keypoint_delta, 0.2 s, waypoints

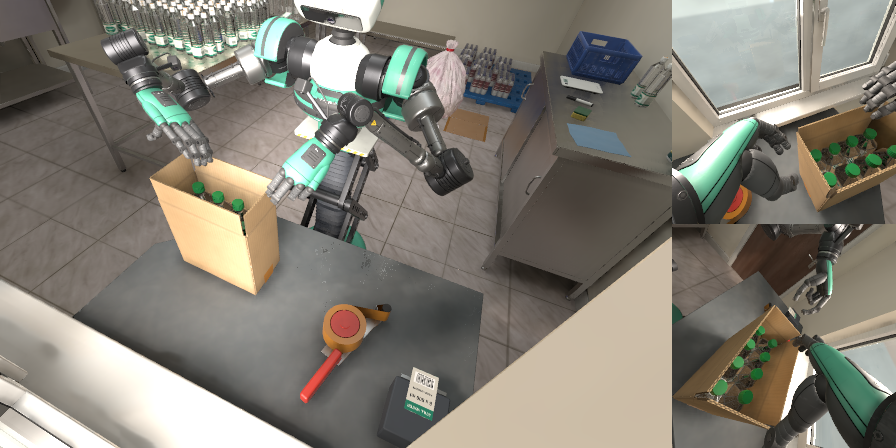R -323 436 619, -11 97 -22, 90 0 -44, 96, tips 15 -36 107, 21 130 107, 4 130 108, -12 129 105, -30 122 87. L -81 442 527, -42 88 21, 43 -1 90, 36, tips 15 -21 124, 24 -72 125, 6 -72 125, -10 -40 66, -22 -39 60. Base. Camera 792, 6 72 70, 100 -8 0

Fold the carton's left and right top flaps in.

R503563499501501500501499499t500499499i500500500m500500500r500502499l500503497 L490553508495500488506500512t500496501i500507500m500507500r500499500l500500499 B500499500
